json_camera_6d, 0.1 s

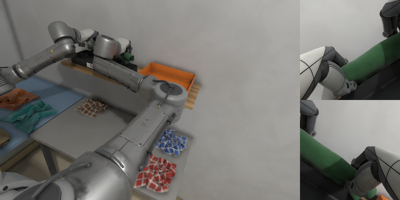R -138 -229 876, 5 37 93, 37 -87 33, 2, tips 16 37 133, 25 58 135, 7 52 135, -12 54 130. L -277 -278 912, 17 42 89, -44 84 -31, 5, tips 16 -35 134, 25 -62 137, 6 -52 136, -11 -52 132. Base. Camera 752, 13 -81 -57
{"right": {"position": [-0.138, -0.229, 0.876], "rotation": [-0.928, -0.329, 0.177, 0.371, -0.868, 0.331], "gripper": 0.002, "thumb": [0.016, 0.037, 0.133], "index": [0.025, 0.058, 0.135], "middle": [0.007, 0.052, 0.135], "ring": [-0.012, 0.054, 0.130]}, "left": {"position": [-0.277, -0.278, 0.912], "rotation": [0.879, 0.343, -0.331, -0.444, 0.840, -0.312], "gripper": 0.005, "thumb": [0.016, -0.035, 0.134], "index": [0.025, -0.062, 0.137], "middle": [0.006, -0.052, 0.136], "ring": [-0.011, -0.052, 0.132]}, "base": [0.000, 0.000, 0.000]}

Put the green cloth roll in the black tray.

{"right": {"position": [-0.145, -0.216, 0.867], "rotation": [-0.925, -0.337, 0.177, 0.381, -0.819, 0.429], "gripper": 0.000, "thumb": [0.017, 0.053, 0.129], "index": [0.023, 0.049, 0.131], "middle": [0.006, 0.046, 0.132], "ring": [-0.012, 0.054, 0.130]}, "left": {"position": [-0.284, -0.264, 0.902], "rotation": [0.878, 0.339, -0.339, -0.461, 0.788, -0.407], "gripper": 0.000, "thumb": [0.018, -0.053, 0.129], "index": [0.023, -0.048, 0.131], "middle": [0.006, -0.047, 0.133], "ring": [-0.011, -0.052, 0.132]}, "base": [0.000, 0.000, 0.000]}
